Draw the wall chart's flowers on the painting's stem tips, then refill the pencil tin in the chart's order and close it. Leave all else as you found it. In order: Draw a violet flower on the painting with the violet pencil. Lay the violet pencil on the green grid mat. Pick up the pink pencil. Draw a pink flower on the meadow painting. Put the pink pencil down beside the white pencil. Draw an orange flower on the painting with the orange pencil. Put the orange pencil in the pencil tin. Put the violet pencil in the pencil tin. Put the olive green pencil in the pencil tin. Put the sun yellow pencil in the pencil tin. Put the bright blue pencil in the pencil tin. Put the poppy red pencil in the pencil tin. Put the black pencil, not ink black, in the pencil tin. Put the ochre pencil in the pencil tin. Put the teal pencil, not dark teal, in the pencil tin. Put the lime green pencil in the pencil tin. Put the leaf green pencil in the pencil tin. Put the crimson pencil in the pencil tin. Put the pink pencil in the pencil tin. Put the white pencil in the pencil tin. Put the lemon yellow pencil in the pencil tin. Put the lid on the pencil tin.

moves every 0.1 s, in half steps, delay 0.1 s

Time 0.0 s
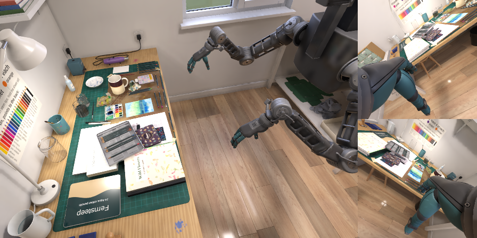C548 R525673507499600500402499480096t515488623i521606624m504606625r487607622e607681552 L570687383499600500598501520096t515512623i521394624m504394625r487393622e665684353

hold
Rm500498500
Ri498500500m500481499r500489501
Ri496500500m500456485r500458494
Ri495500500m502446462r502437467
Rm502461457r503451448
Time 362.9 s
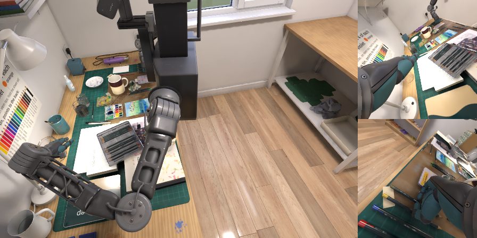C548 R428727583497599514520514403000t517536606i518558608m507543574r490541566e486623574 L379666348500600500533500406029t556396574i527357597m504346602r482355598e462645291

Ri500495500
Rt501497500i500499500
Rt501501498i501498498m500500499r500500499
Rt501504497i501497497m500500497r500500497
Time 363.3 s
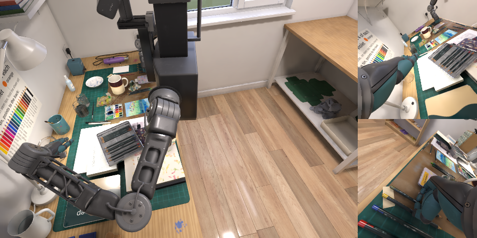C548 R428727583497599514520514403000t518535606i519555608m507543574r490541566e486623574 L379666348500600500533500406029t556396574i527357597m504346602r482355598e462645291

R500498500t501506498i501495498
R500484500i501494498m500500497r500500497
R499466496i501494497m500500497r500500497
R500454474498498500500t500507497i501494496m500500497
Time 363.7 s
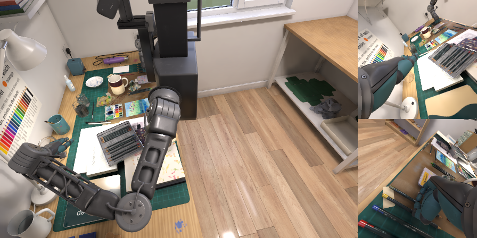C548 R428725583497599514520515403000t518535606i519554608m507543570r490541562e488622573 L379666348500600500533500406029t556396574i527357597m504346602r482355598e462645291

R500450445498496500500m500500497r500500497
R500460419498496500500m500500497
R499472401498494498500m500500497r500501497
R499482393496494499500
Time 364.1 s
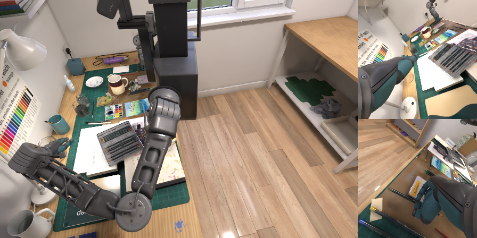C548 R428716571496599513522514403000t518536606i519554608m507543566r490541559e494617572 L379666348500600500533500406029t556396574i527357597m504346602r482355598e462645291

R499488393496494499500m500501498r500501498
R499492393
R499494391496494499500
R499494391496494501500m500501498r500501499
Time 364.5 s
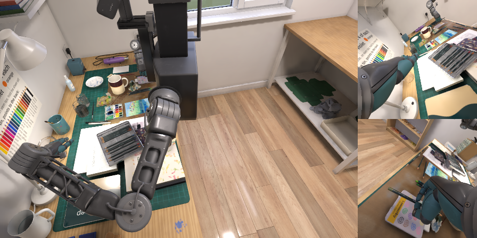C548 R428713548497599512526512404000t518536606i519554608m507544564r490542557e494616572 L379666348500600500533500406029t556396574i527357597m504346602r482355598e462645291

R499494393496494501500
R499496393496494499500
R497496391496494499500
R495496391496494501500
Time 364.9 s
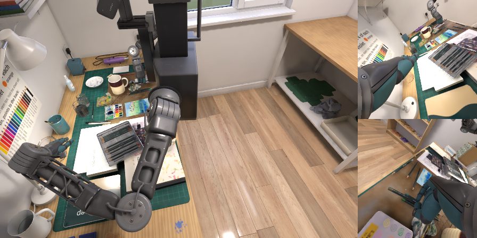C548 R428712525497599509531510405000t518536606i519554608m507545562r490543556e488619573 L379666348500600500533500406029t556396574i527357597m504346602r482355598e462645291

R495496391498494498500
R493496392498494498500
R489494392496494499500
R487494393496494501500
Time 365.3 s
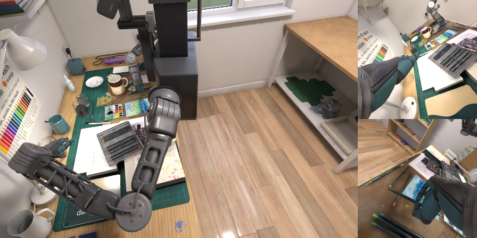C548 R426711502497600508535508407000t518536606i519554608m507545562r490543556e476628573 L379666348500600500533500406029t556396574i527357597m504346602r482355598e462645291

R487494393496494501500e419550484
R485494391496494501500e411552475
R481494394498494498500
R481496394498494498500
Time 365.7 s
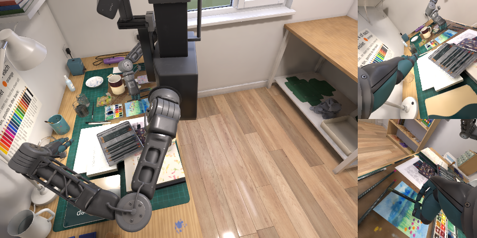C548 R423710479496600506539507408000t518536606i519554608m507545562r490543556e457640568 L379666348500600500533500406029t556396574i527357597m504346602r482355598e462645291

R477496394496494501500
R475494395496492501500
R474494397496492499500e408538431
R472494395496494499500
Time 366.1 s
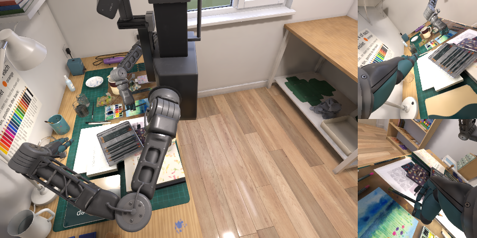C548 R419709457497600504544505410000t518536606i519554608m507545562r490543556e438650556 L379666348500600500533500406029t556396574i527357597m504346602r482355598e462645291

R470494395496494499500
R470494395496494501500
R470496397496492501500
R470496397498492500500
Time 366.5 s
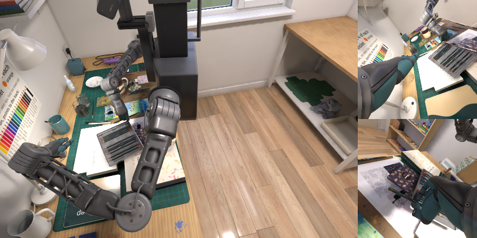C548 R411708432498600501549502413000t518536606i519554608m507545562r490543556e422656537 L379666348500600500533500406029t556396574i527357597m504346602r482355598e462645291

R470496399498494498500e447510405
R474498409496496499500e458504415
R478502426496496501500
R486508452498496500500
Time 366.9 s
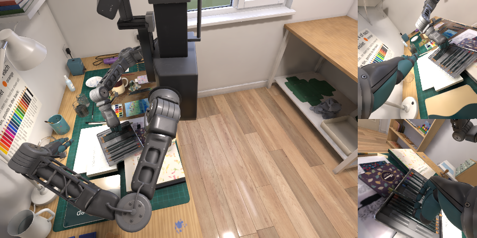C548 R406707414499600500552500415000t518536606i519554608m507545562r490543556e413658519 L379666348500600500533500406029t556396574i527357597m504346602r482355598e462645291

R492510473
R496508490
hold
hold
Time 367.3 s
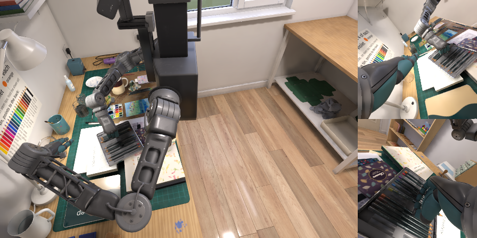C548 R405709409499600499553500415000t518536606i519554608m507545562r490543556e412659515 L379666348500600500533500406029t556396574i527357597m504346602r482355598e462645291

R500500500
Rt502507497i501494497
R502504500
R504508501
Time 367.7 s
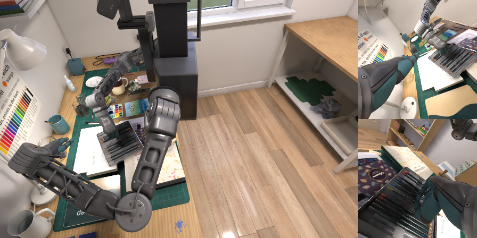C548 R405709409499600499553500415000t518536607i520554608m507545562r490543556e412659515 L379666348500600500533500406029t556396574i527357597m504346602r482355598e462645291

R504510501
R504510501
R502512502500500502500
R502512500
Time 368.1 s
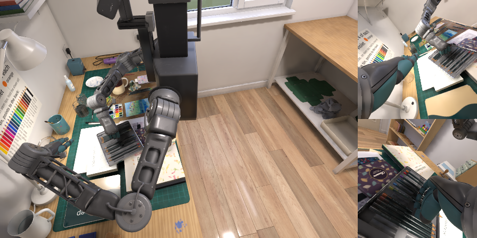C548 R406711409498600499553500415000t518536607i520554608m507545562r490543556e412660515 L379666348500600500533500406029t556396574i527357597m504346602r482355598e462645291

R502510500
R500508500
R500506500
R500506500
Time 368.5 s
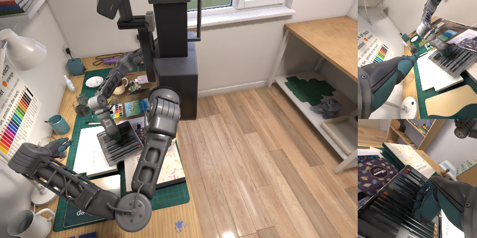C548 R406713409498600499553500415000t518536607i520554608m507545562r490543556e413661515 L379666348500600500533500406029t556396574i527357597m504346602r482355598e462645291

R500508500
R500508500
R500508500
R500508500
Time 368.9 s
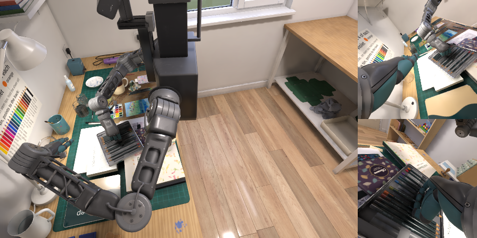C548 R406715409498600499553500415000t518536607i520554608m507545562r490543556e413662515 L379666348500600500533500406029t556396574i527357597m504346602r482355598e462645291

R500508500
R500508500
R500500500
hold
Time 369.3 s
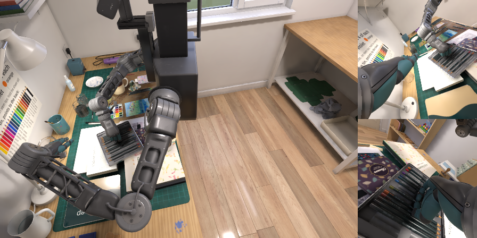C548 R406715409498600499553500415000t519536607i520554608m507545562r490543556e413662515 L379666348500600500533500406029t556396574i527357597m504346602r482355598e462645291

hold
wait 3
R500498500
hold
hold
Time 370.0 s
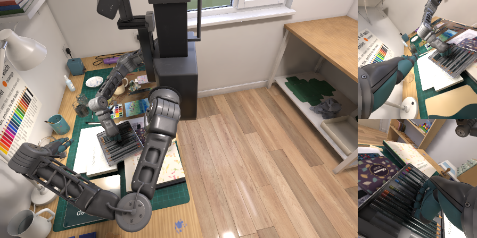C548 R406715409498600499553500415000t519536607i520554608m507545562r490543556e413662515 L379666348500600500533500406029t556396574i527357597m504346602r482355598e462645291

hold
Rt500503498i500497498
Rt500501500i500499500
Rt500498500i500502500
Rt500495502i500505500
Rt500494501i499508500m500499503r500499502
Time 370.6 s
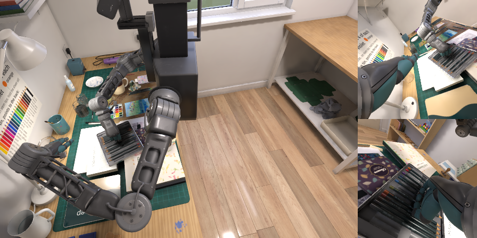C548 R406715409498600499553500415000t518535607i520555608m507545562r490543556e413662515 L379666348500600500533500406029t556396574i527357597m504346602r482355598e462645291

Rt500498500m500499506r500499505
Rt499500499i499503500m500500507r500499505
Rt499500499m500500506r500499506
Rt499500499m499500505r500499505
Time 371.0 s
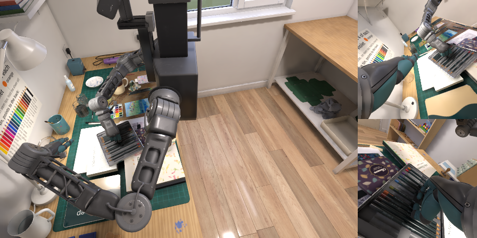C548 R406715409498600499553500415006t518532607i519562608m507544569r490542561e413662515 L379666348500600500533500406029t556396574i527357597m504346602r482355598e462645291

Ri499500500m499499504r500499504
hold
hold
R501486506
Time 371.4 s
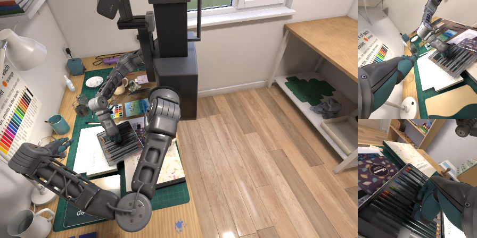C548 R406715409498600499553500415006t517532606i518562608m506543574r490540566e413662515 L379666348500600500533500406029t556396574i527357597m504346602r482355598e462645291

R502472516500502500500
R505472546500504500500
R508482578502504500500
R511488599502506500500
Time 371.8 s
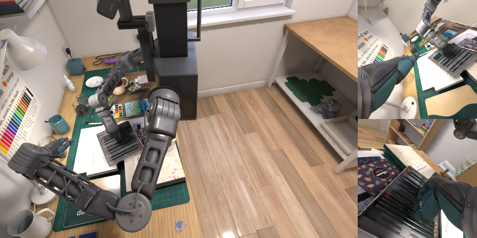C548 R407711416498600499552500414006t517532606i518562608m506543574r490540566e416660524 L379666348500600500533500406029t556396574i527357597m504346602r482355598e462645291

R511492608502506500500
R511498610502506500500e553474595
R511500610504506501500e559470590
R511498610504506501500e564466585
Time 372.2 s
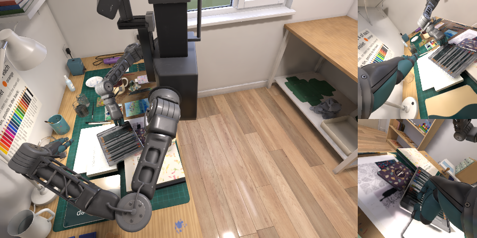C548 R409709438497600501548502412006t517532606i518562608m506543574r490540566e427655544 L379666348500600500533500406029t556396574i527357597m504346602r482355598e462645291

R513500609504506499500
R511500610502506500500
R511502610502506500500
R511502610504506499500
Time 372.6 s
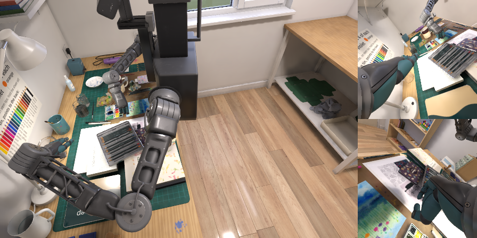C548 R411709462497600502544504410006t517532606i518562608m506543574r490540566e444647560 L379666348500600500533500406029t556396574i527357597m504346602r482355598e462645291

R511500610504506501500
R511500610504506501500
R511502610504506499500
R511502610502506500500
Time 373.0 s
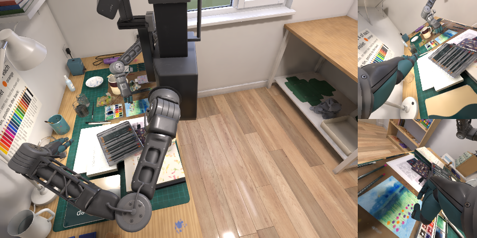C548 R414709485496600505540506408006t517532606i518562608m506543574r490540566e461638570 L379666348500600500533500406029t556396574i527357597m504346602r482355598e462645291

R511502610502506500500
R511500612504506499500
R511500610504506501500
R511500610504506501500
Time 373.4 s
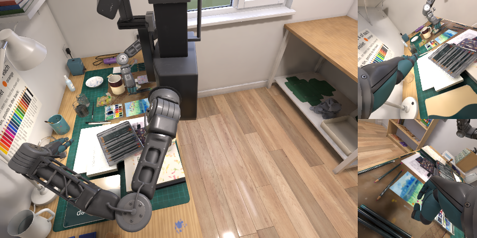C548 R416710508497600506536507407006t517532606i518562608m506543574r490540566e476627573 L379666348500600500533500406029t556396574i527357597m504346602r482355598e462645291

R513502609504506499500
R511502610504506499500
R511500610502506502500e544478499
R511500610502506502500
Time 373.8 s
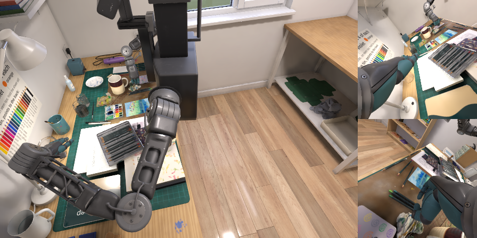C548 R419710531496600509531509405006t517532606i518562608m506543574r490540566e486621573 L379666348500600500533500406029t556396574i527357597m504346602r482355598e462645291

R511502610504506499500
R513502609504506499500
R511502610504506499500
R513504609504506499500
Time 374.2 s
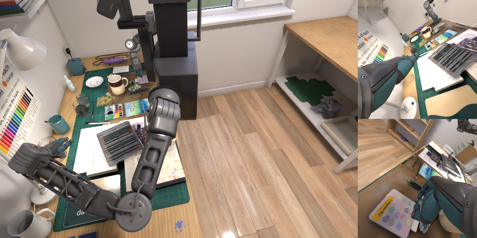C548 R421710555496599510527511404006t517532606i518562608m506543574r490540566e491618573 L379666348500600500533500406029t556396574i527357597m504346602r482355598e462645291

R513506609504506499500
R511508610504506501500
R510512606504506501500
R510522590502506500500
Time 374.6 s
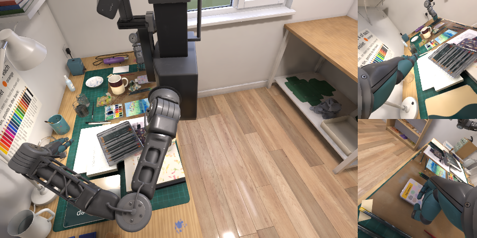C548 R424712578497599512523513403006t517532606i518562608m506543574r490540566e490619573 L379666348500600500533500406029t556396574i527357597m504346602r482355598e462645291

R507530568502504500500
R504532536
R502530512
R500518500
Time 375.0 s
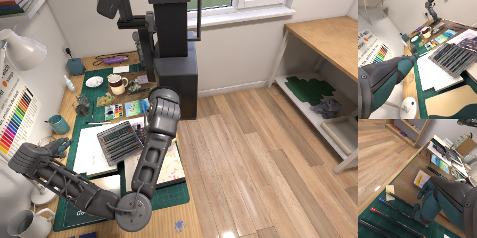C548 R425718590497599513520513403006t517532606i518562608m506543574r490540566e485622574 L379666348500600500533500406029t556396574i527357597m504346602r482355598e462645291

R500506500
hold
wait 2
R500504500
R500508500502500500500
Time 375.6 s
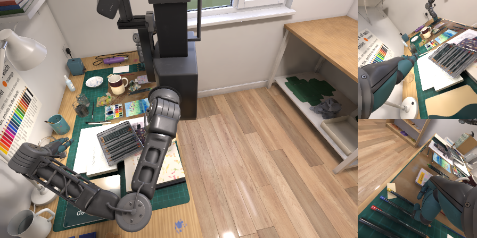C548 R425719590497599513520513403006t517532606i518562608m506543574r490540566e485622574 L379666348500600500533500406029t556396574i527357597m504346602r482355598e462645291

R500512498
R500512498
R500510500
R500510500
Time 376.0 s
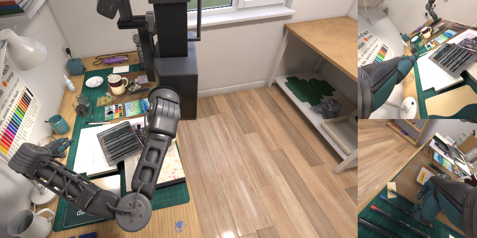C548 R425721590497599514520514403006t517532606i518562608m506543574r490540566e484623574 L379666348500600500533500406029t556396574i527357597m504346602r482355598e462645291

R500510500
R500510500
R500510500
R500510500
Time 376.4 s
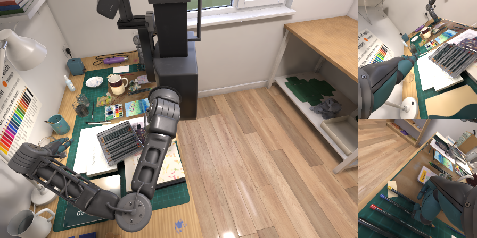C548 R425724590497599514520514403006t517532606i518562608m506543574r490540566e483624574 L379666348500600500533500406029t556396574i527357597m504346602r482355598e462645291

R500510500
R500512500
R500512500
R500512500
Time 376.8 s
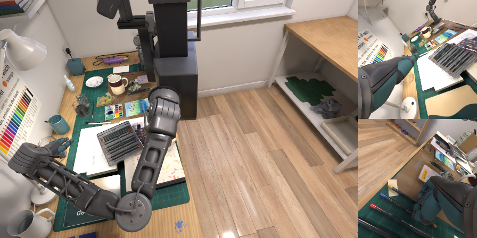C548 R425726590497599514520514403006t517532606i518562608m506543574r490540566e482625574 L379666348500600500533500406029t556396574i527357597m504346602r482355598e462645291

R500510500
R500510500
R500500500
hold
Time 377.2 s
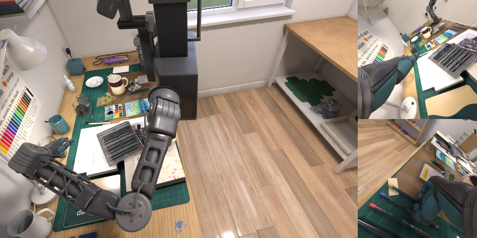C548 R425727590497599514520514403005t517532606i518562607m506543574r490540566e482625574 L379666348500600500533500406029t556396574i527357597m504346602r482355598e462645291

hold
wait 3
Rt500505500i500495500
R500502500
Ri501495500
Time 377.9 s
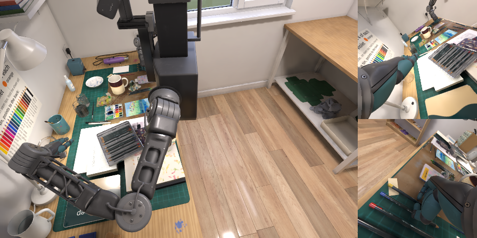C548 R425727590497599514520514403000t517536606i518558608m506543574r490540566e482625574 L379666348500600500533500406029t556396574i527357597m504346602r482355598e462645291

R500502500i501495500
Rt500501500i501495500
Rt500497500i500499500
Rt500500498i500499498
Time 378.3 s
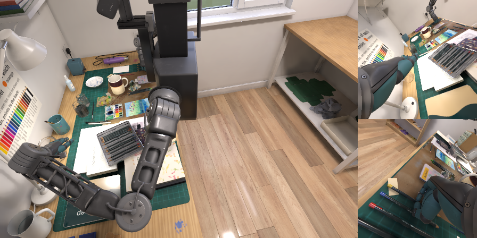C548 R425727590497599514520514403000t517536607i519555608m506543574r490540566e482625574 L379666348500600500533500406029t556396574i527357597m504346602r482355598e462645291

Rt500503497i500497497m500500498r500500497
R500498500t501504498i501495498m501500497
R500482500t501505499m500500497r500500497
R499466496t501505498m500500497r500500497
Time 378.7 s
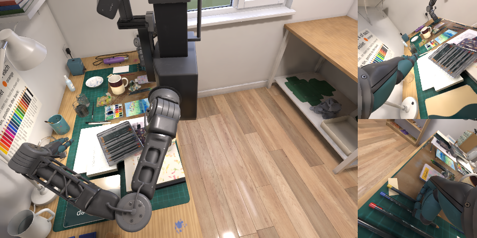C548 R425725590497599514520514403000t517535606i519554608m506543571r490540562e482625574 L379666348500600500533500406029t556396574i527357597m504346602r482355598e462645291

R502454471500498500500t501507497i501494496m500500497
R505450443m500500497r500500497
R507460414498496500500m500500497r500501497
R508474397496494501500
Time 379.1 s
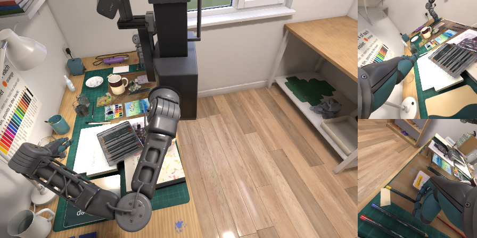C548 R426717579497599514522514403000t517535606i520554608m506543567r490541559e490618573 L379666348500600500533500406029t556396574i527357597m504346602r482355598e462645291

R509484389496494499500m500500497r500501498
R509488387498496498500
R509492387498496498500
R509494389496496501500m500501498r500501499
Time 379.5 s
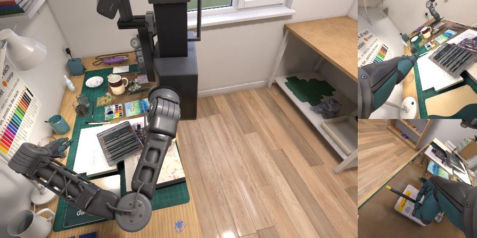C548 R428714555497599513526513404000t517535606i520554608m506543564r490542557e494615572 L379666348500600500533500406029t556396574i527357597m504346602r482355598e462645291

R511496389496494501500
R511496389496494499500
R509496387496496499500
R507496388496496501500
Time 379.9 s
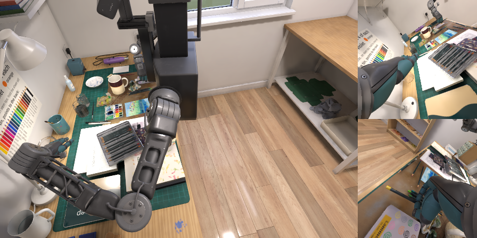C548 R430713532497599511529511405000t517535606i520554608m506544563r490543556e492615572 L379666348500600500533500406029t556396574i527357597m504346602r482355598e462645291

R509496387498494500500
R509496387498494498500
R507496388496496499500
R507496388496496499500
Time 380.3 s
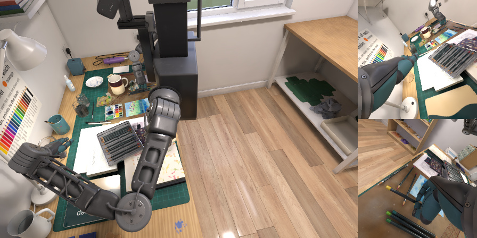C548 R432712508497600509533510406000t517535606i520554608m506544563r490543556e485621574 L379666348500600500533500406029t556396574i527357597m504346602r482355598e462645291

R505496388496494501500
R503496388496494501500
R501494387498494498500
R499494387498494498500e407570476
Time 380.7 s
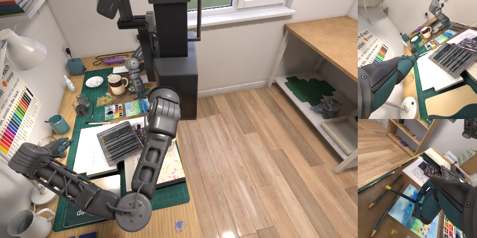C548 R432711484497600507537508407000t517535606i520554608m506544563r490543556e470634572 L379666348500600500533500406029t556396574i527357597m504346602r482355598e462645291

R497496387
R495496387496496501500
R495496387496494499500
R493494388498494498500
